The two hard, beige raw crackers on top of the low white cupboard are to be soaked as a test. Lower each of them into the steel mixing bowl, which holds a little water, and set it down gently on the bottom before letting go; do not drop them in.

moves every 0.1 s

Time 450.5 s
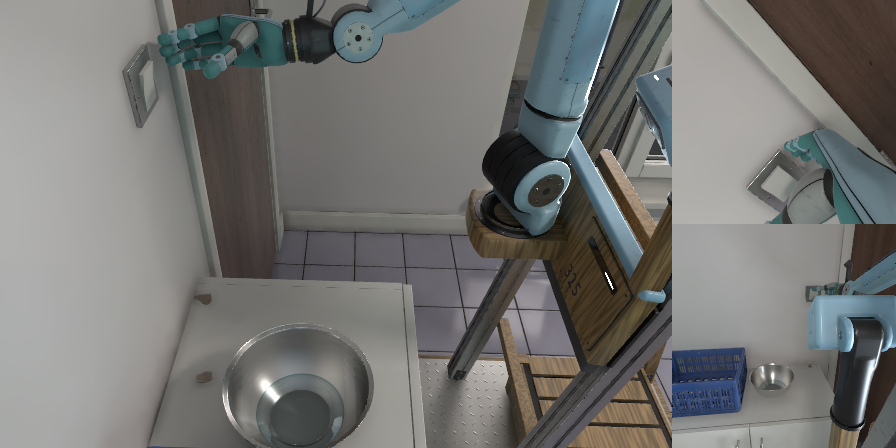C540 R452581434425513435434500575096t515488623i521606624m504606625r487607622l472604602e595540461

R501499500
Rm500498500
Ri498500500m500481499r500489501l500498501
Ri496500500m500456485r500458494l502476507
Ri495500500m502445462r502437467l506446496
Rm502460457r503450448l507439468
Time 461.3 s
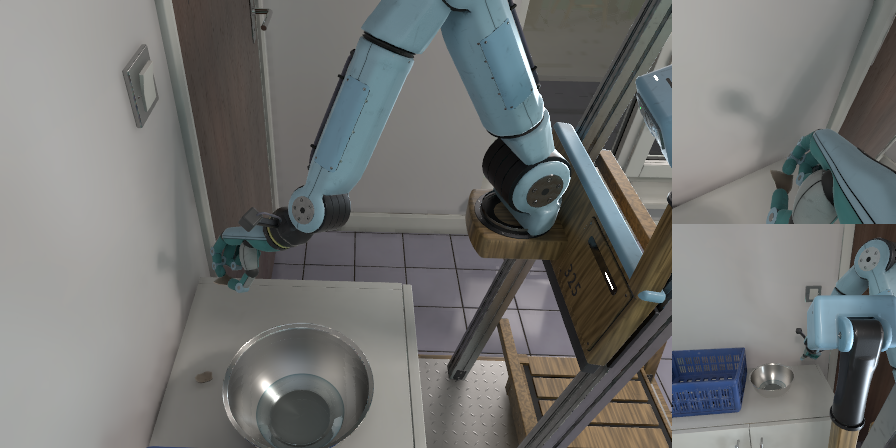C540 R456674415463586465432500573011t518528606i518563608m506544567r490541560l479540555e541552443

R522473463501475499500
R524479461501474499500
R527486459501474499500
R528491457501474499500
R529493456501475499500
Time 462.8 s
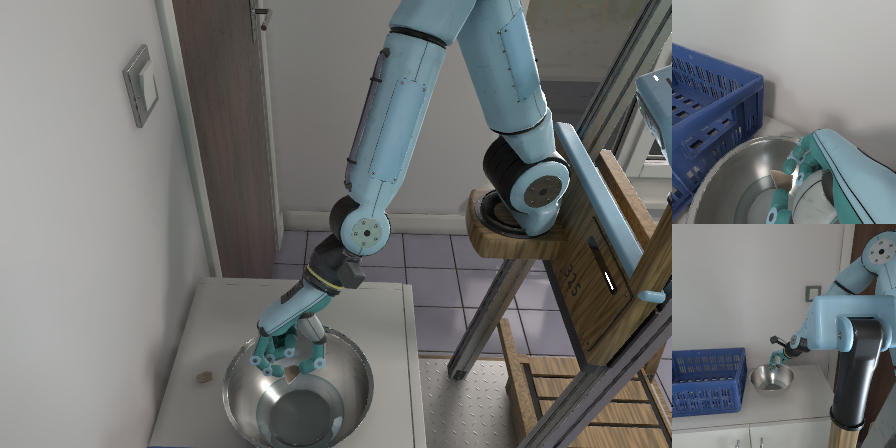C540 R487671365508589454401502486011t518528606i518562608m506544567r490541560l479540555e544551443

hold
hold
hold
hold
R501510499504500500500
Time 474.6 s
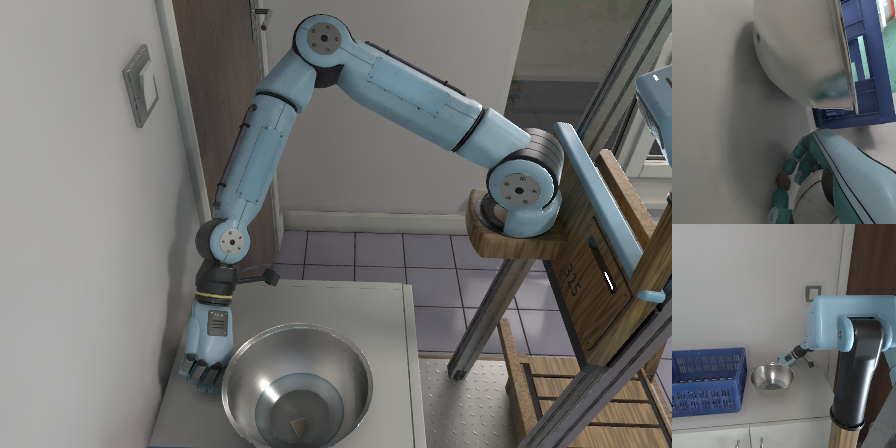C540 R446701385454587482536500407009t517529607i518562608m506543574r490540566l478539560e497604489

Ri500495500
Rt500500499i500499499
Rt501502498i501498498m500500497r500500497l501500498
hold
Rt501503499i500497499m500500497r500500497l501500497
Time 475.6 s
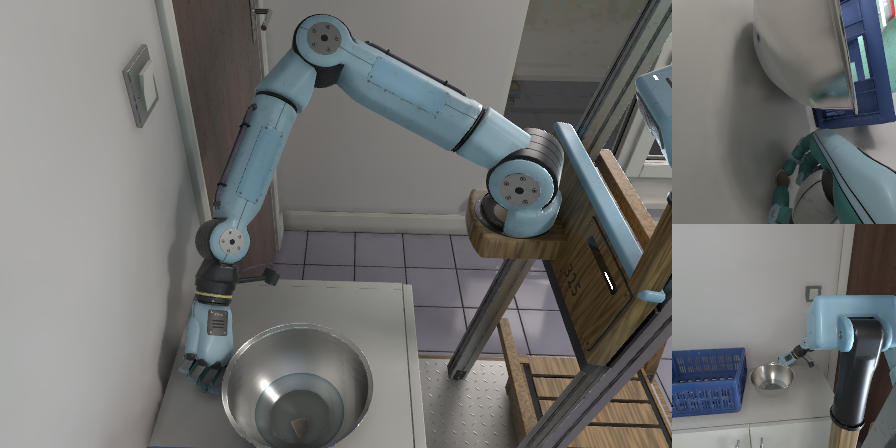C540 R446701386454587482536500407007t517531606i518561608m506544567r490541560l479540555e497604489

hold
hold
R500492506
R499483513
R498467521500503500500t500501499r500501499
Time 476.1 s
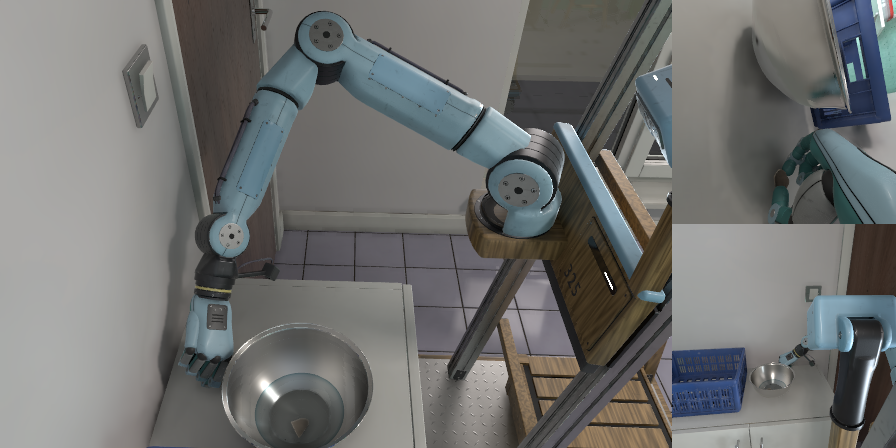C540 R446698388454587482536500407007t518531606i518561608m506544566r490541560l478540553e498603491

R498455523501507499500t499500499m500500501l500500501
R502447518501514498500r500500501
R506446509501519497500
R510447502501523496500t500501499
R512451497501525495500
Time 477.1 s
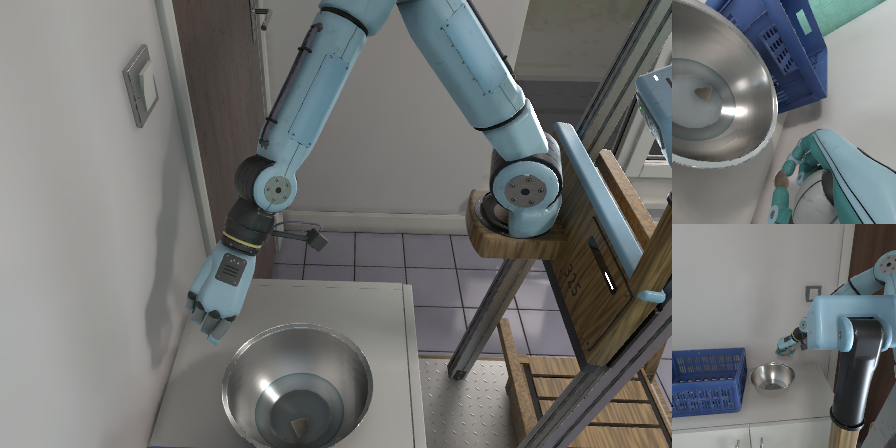C540 R458669387463593507481500402007t518530606i518560608m506544567r490541560l478540554e527560467

R538490476499523493500
R535492477499521494500
R532494479499519495500
R529496481499517496500
R528500482499515496500
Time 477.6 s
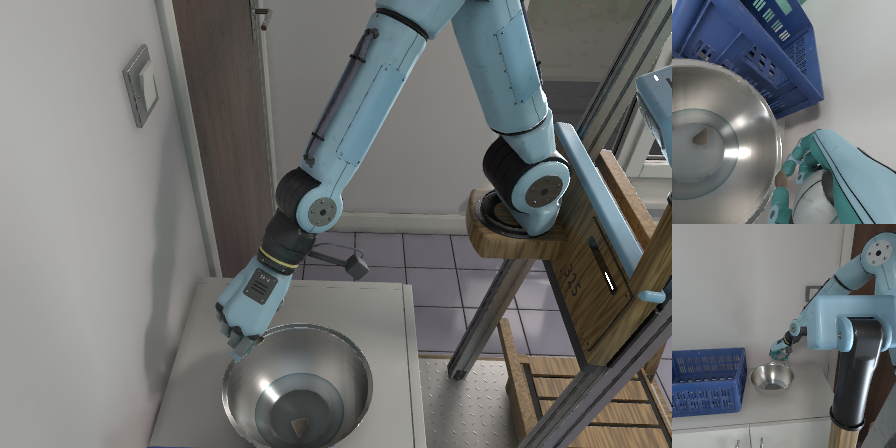C540 R471667379474595514455501411007t518530606i518560608m506544567r490541560l478540554e545550443

R528505482499514497500
R529510481499513498500
R528513482499513498500
R527514483500511499500
R520511488500508499500
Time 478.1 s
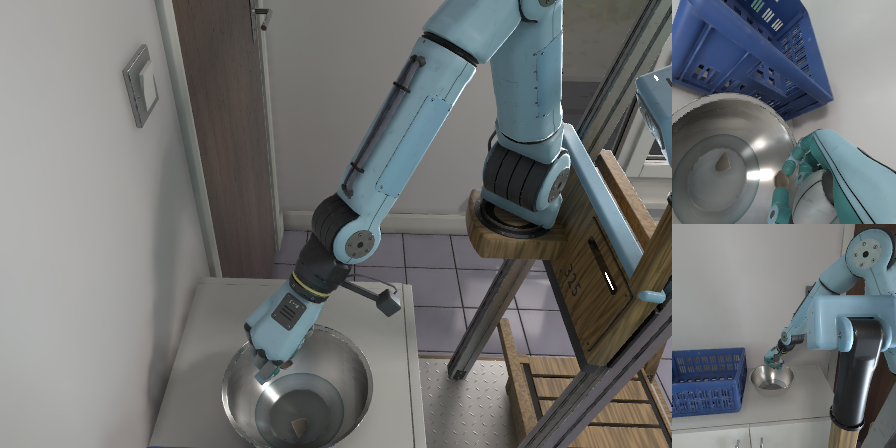C540 R482672371480597517440502420007t518530606i518560608m506544567r490541560l478540554e557550426

hold
R505502497500502500500
hold
hold
hold
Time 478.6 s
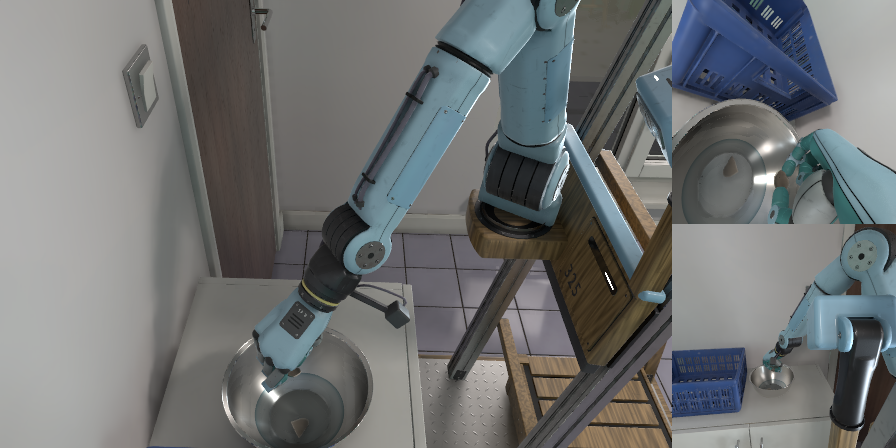C540 R484673370481597518438502422007t518530606i518560608m506544567r490541560l478540554e560550421

R500511501
R500524501e478509495
R500538501501500499500e468515491
R499545501
R500545500
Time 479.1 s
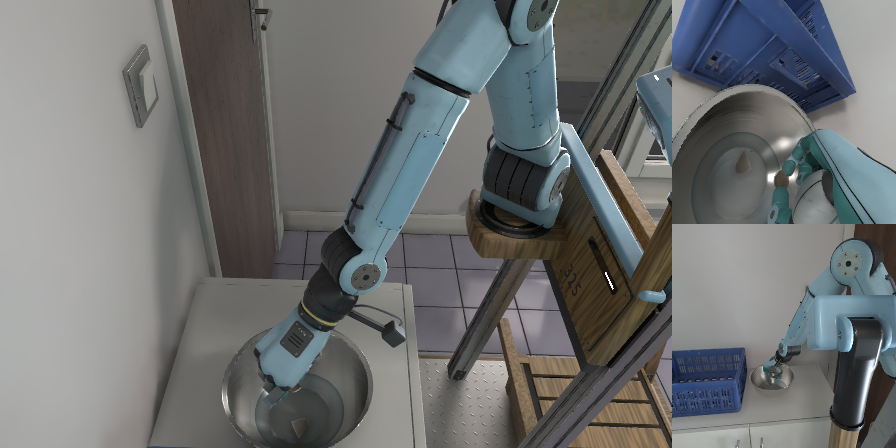C540 R484685370482597519438503422007t518530606i518560608m506544567r490541560l478540554e552554418

R500540501
R501532500500500500500
R501525501
R501518500
R501513501
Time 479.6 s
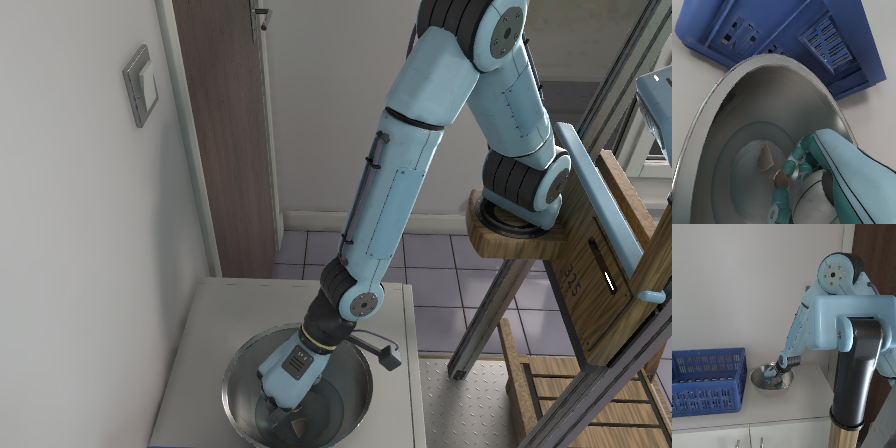C540 R484697370482597519438503422007t518530606i518560608m506544567r490541560l478540554e542561414

hold
R501503500
hold
hold
hold
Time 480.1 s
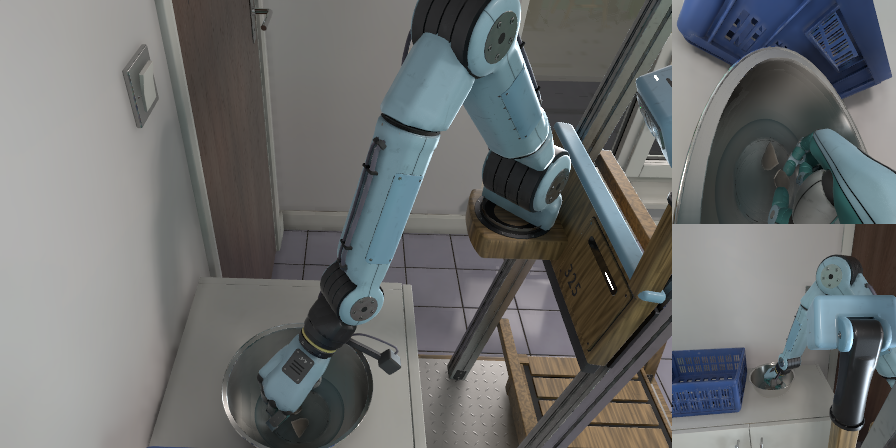C540 R484698370482597519438503422007t518530606i518560608m506544567r490541560l478540554e541562414

R501500500
hold
R501502500
hold
R500502501
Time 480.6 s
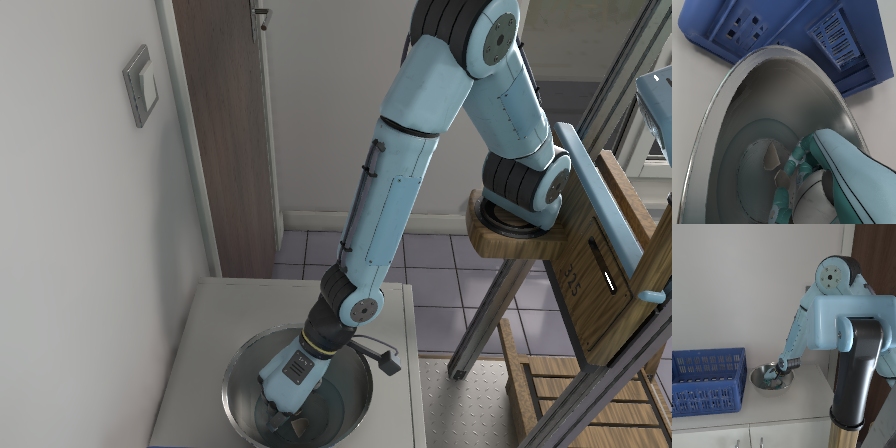C540 R484699370482597519438503422007t518530606i518560608m506544567r490541560l478540554e540563413

R500502501
R500502501
R501502500
R501502500
R501502500
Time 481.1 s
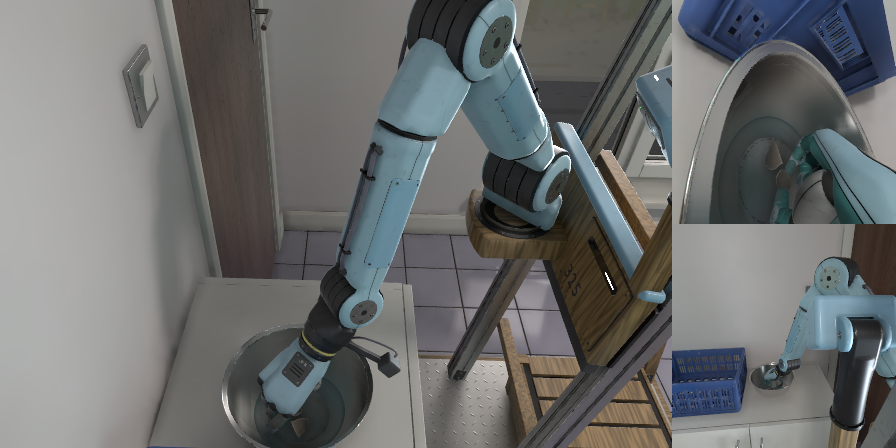C540 R484700370482597519438503422007t517530606i518560608m506544567r490541560l478540554e539563413

R501503500
R501503501
R501499500
hold
hold
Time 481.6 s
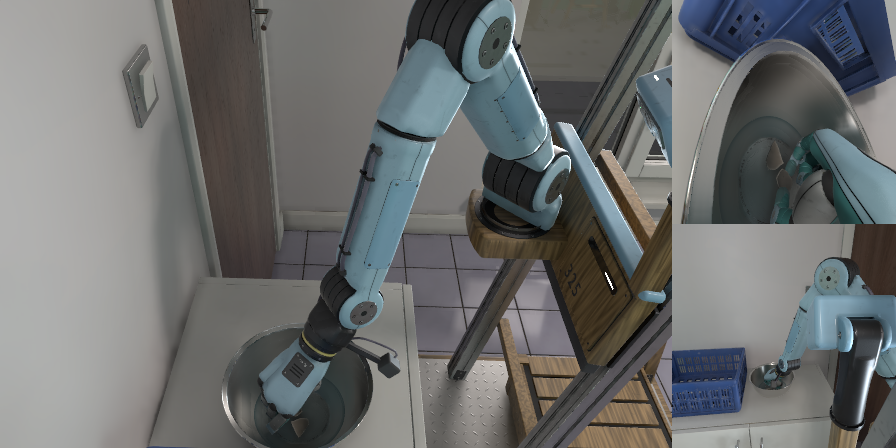C540 R484700370482597519438503422007t517530606i518560607m506544567r490541560l478540554e539564413

hold
hold
hold
R501499501t500502499m500500501
Rt500498502i500502502m500500502r500500501l501500501
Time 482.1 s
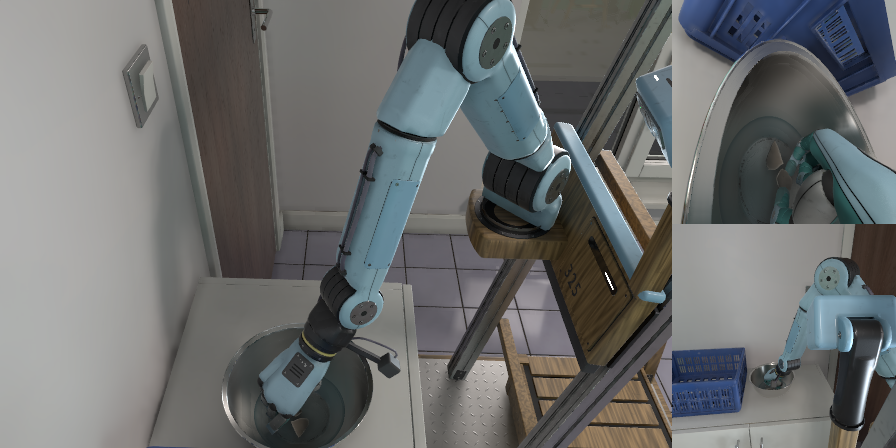C540 R484700370482597519438503422007t517530606i518560608m506544567r490541560l478540554e539564413

Rt497489507i498513507m500499504r500499503l501499503
Rt499481509i497522508m500499504r500498504l500499504
Rt499483507i497524508m500500505l500499504
R501502501t498484504i497523505r500500502l500500502
Rt498488502i498520504r500500502
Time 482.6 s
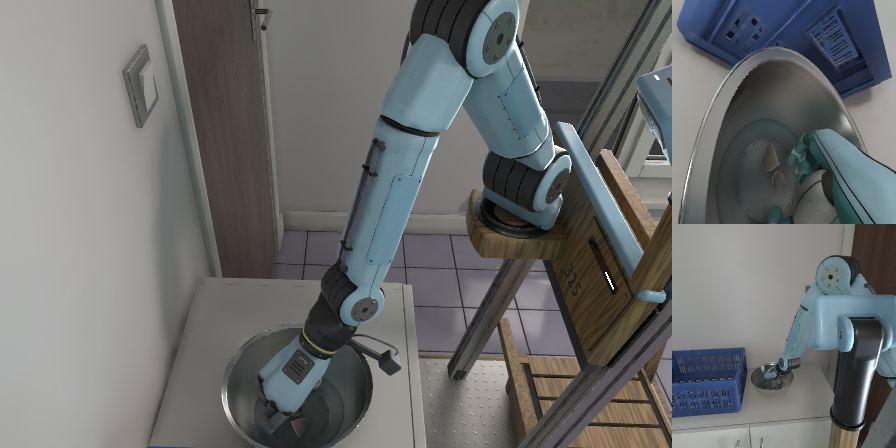C540 R484699370481597518438503422036t514510615i515579615m506544574r490540565l478539559e540563414

R501504501t499490501i499518503
R500502501i500515502r500500501
R501492501t500498500i500514502
R501478501500500498500t500502499i501512501
R502459500t501503499
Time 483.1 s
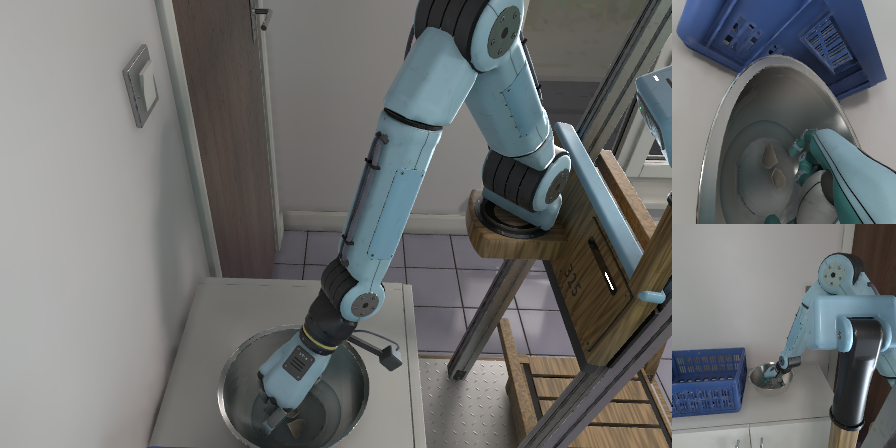C540 R484695370482597518438503422050t514505616i515596617m506544574r490540566l479539559e542561415

R503442499498500498500t501504500i500496500
R505433500497500498500t501503500i500490499
R507429503497500498500i500489499
R511430508497500497500
R515432514496500497500
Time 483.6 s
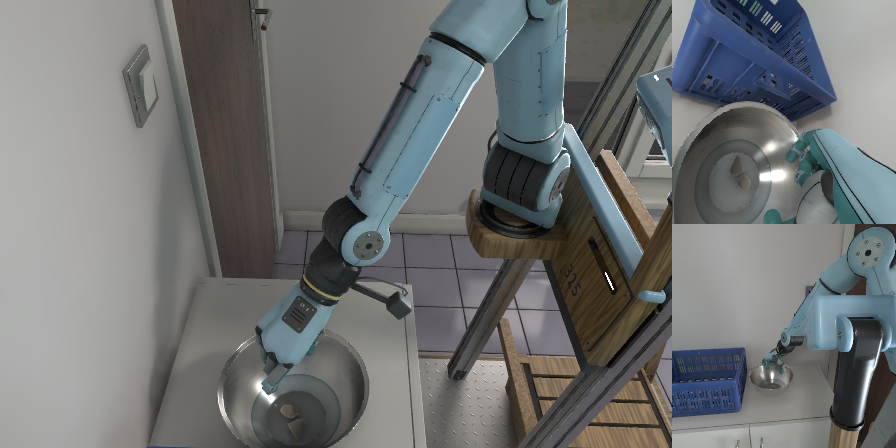C540 R486669371485598514438502421040t515509615i515585616m506544574r490540566l479539559e559549426

R517438518496501496500
R517446519496501497500
R516455518497500497500
R513464515498500498500
R509476511
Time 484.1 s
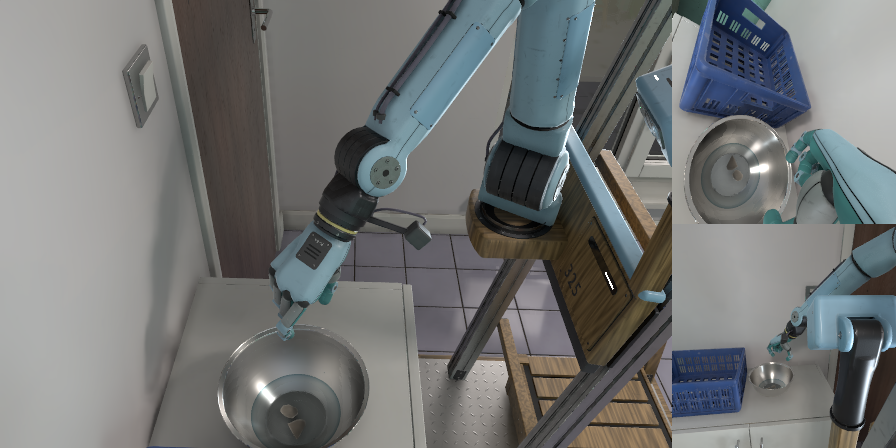C540 R493650378488599509438500422040t515509615i515584616m506544574r490540566l479539559e574542441

R505487505499500499500
hold
hold
hold
hold
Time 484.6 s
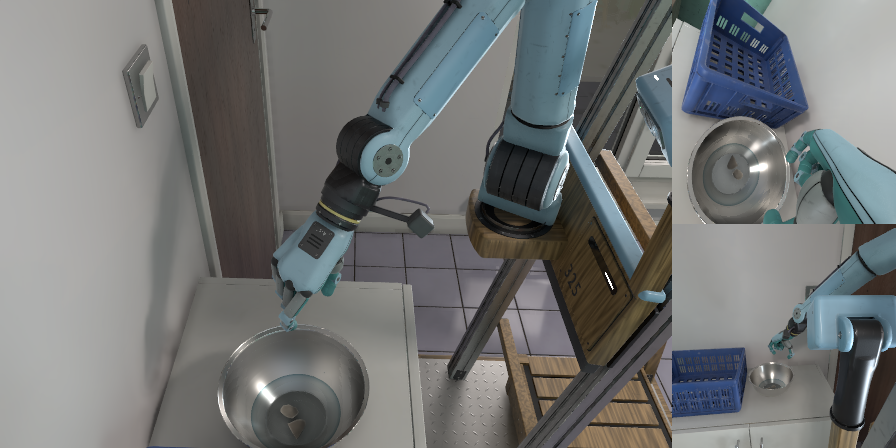C540 R493648378489599509438500422040t515509615i515584616m506544574r490540566l479539559e576541444

R501499500
hold
hold
hold
hold
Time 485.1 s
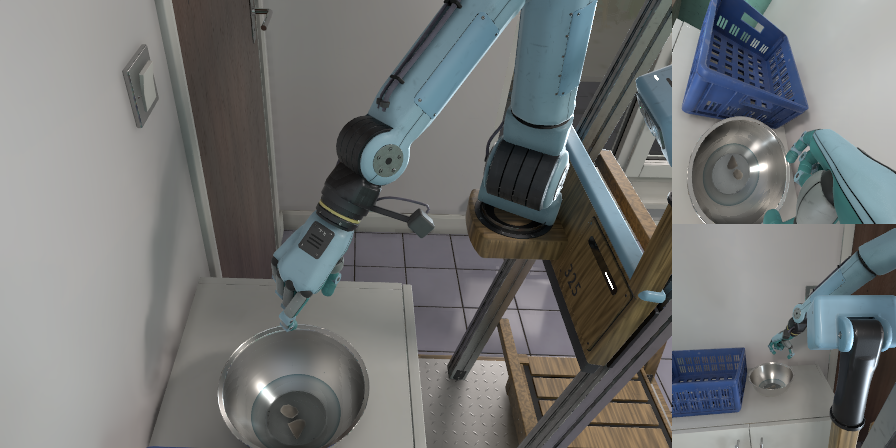C540 R493648378489599509438500422040t515509615i515584616m506544574r490540566l479539559e576541444

hold
hold
hold
hold
hold
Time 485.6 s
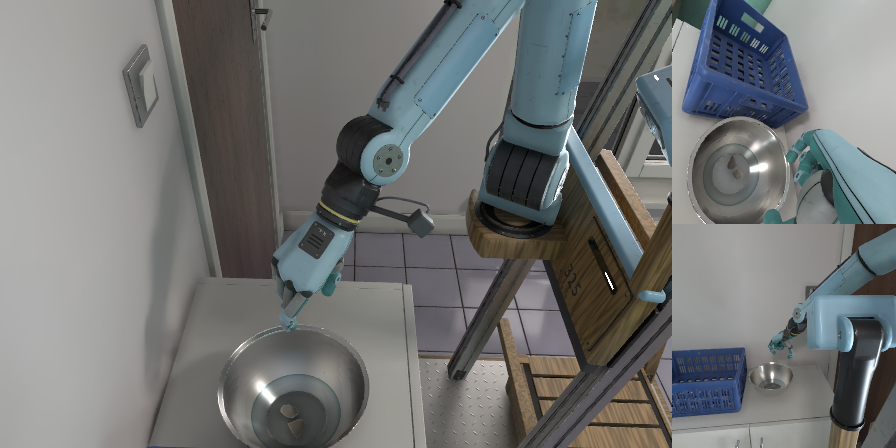C540 R493648378489599509438500422040t515509615i515584616m506544574r490540566l479539559e576541444

hold
hold
hold
hold
hold
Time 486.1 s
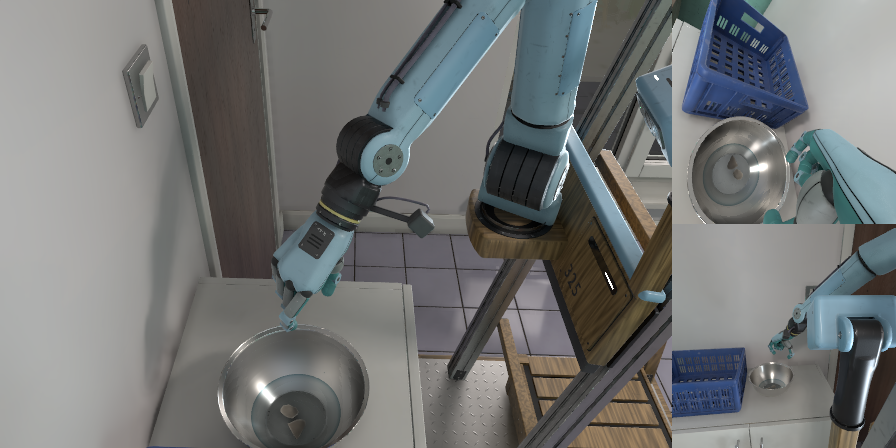C540 R493648378489599509438500422040t515509615i515584616m506544574r490540566l479539559e576541444

done
